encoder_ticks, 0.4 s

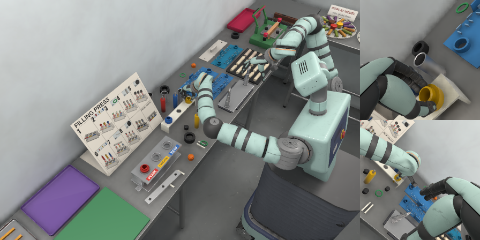R joints 157 50 -81 106 -111 113 -127, 405 10 344, 0 0 -100, 100 0 0, 81, tips 13 -10 103, 18 89 104, 3 90 105. L joints 102 39 -71 72 83 -85 85, 709 67 75, 0 0 -100, -100 -2 0, 25, tips 13 -20 105, 18 -57 106, 3 -59 106. Torso joints 124. Base. Camera 60 1016 1181, 40 -53 -75, -80 -60 0
3832,2617,1129,3258,790,3330,605,81,13,-10,103,18,89,104,3,90,105,3210,2490,1241,2864,2993,1081,3016,25,13,-20,105,18,-57,106,3,-59,106,124,0,0,2048

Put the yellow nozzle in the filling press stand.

3832,2617,1129,3258,790,3330,605,81,13,-10,103,18,89,104,3,90,105,3219,2493,1245,2864,3006,1070,3015,10,14,-32,101,17,-51,103,3,-57,104,124,0,0,2048
